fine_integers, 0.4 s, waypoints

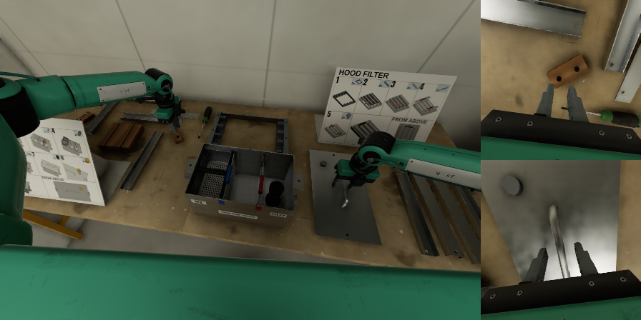R 475 -343 39, 1 0 -100, -11 -99 0, 45. L 700 306 74, 0 0 -100, 99 -12 0, 23. Base. Head 3 53. Camera 130 3 636, 59 3 -80, 5 -100 0
47501,-34288,3858,31339,-1672,111,4514,69967,30592,7380,23552,20781,-82,2262,0,0,0,524,9310

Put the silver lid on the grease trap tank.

47477,-34345,3924,31347,-1667,85,21,69964,30597,7394,23549,20779,-87,3262,-3,-2,1,526,9310
